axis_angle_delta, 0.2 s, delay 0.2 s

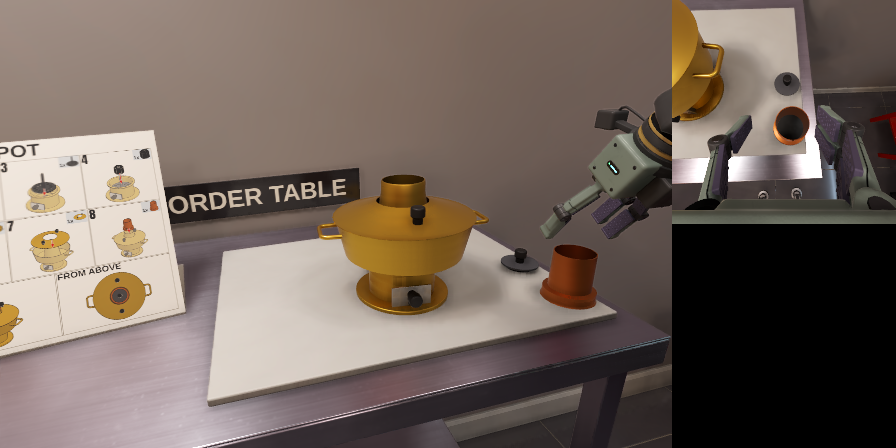R 577 -85 136, 59 -6 -81, -11 -99 0, 80. Camera 208 378 333, 90 -26 -34, -30 -95 -5

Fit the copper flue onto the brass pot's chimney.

position: -1.2 -1.1 -0.8; rotation: 0.00 0.00 -1.00 4.0
